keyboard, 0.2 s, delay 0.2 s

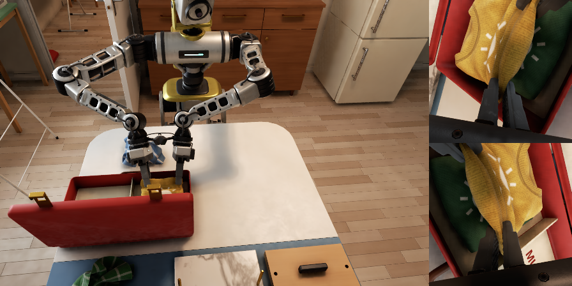R -199 766 613, 21 76 -61, -4 -62 -78, 8. L -98 767 625, -8 76 -64, -21 62 76, 7. Base. Camera 841, 2 68 73, 100 -3 0

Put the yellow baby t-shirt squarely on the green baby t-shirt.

R> f8 w5 i2 x3 L> a1 f8 w5 i2 x3
